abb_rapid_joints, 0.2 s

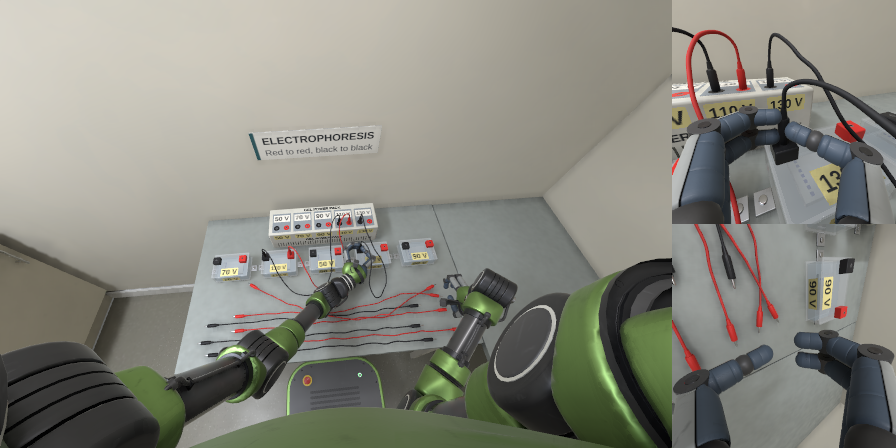R joints 44 -19 120 -4 -105 -45, 336 -401 942, 57 0 -82, 82 0 57, 21, tips 0 -20 129, 12 18 131, -12 18 131. L joints -38 11 44 143 -38 -65, 552 -145 908, 94 -34 1, -34 -94 -9, 3, tips 0 10 126, 12 -11 131, -12 -11 130. Torso joints 763. Base. Camera 101 -8 1756, 55 -5 -84, -9 -100 0
T_ROB_R: MoveAbsJ [44.0,-18.6,119.8,-3.7,-105.3,-44.8], vmax, fine, tool0;
T_ROB_R: g_MoveTo 20.8;
T_ROB_R: Set_thumb [0.0,-19.5,129.4];
T_ROB_R: Set_index [11.5,18.3,130.6];
T_ROB_R: Set_middle [-11.5,18.5,130.7];
T_ROB_L: MoveAbsJ [-38.0,10.6,43.8,143.5,-38.3,-65.3], vmax, fine, tool0;
T_ROB_L: g_MoveTo 3.3;
T_ROB_L: Set_thumb [0.0,9.7,126.2];
T_ROB_L: Set_index [11.5,-10.8,130.6];
T_ROB_L: Set_middle [-11.5,-10.6,130.3];
Set_torso [762.6];
Set_base [0.0,0.0,0.0];

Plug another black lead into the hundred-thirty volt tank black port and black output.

T_ROB_R: MoveAbsJ [44.0,-18.5,119.8,-3.7,-105.3,-44.8], vmax, fine, tool0;
T_ROB_R: Set_thumb [0.0,-19.1,129.3];
T_ROB_R: Set_index [11.5,18.4,130.5];
T_ROB_R: Set_middle [-11.5,18.5,130.0];
T_ROB_L: MoveAbsJ [-37.9,10.7,43.0,143.8,-38.8,-65.8], vmax, fine, tool0;
T_ROB_L: g_MoveTo 16.8;
T_ROB_L: Set_thumb [0.0,18.7,129.2];
T_ROB_L: Set_index [11.5,-16.8,130.6];
T_ROB_L: Set_middle [-11.5,-16.0,130.1];
Set_base [-0.1,0.0,0.0];
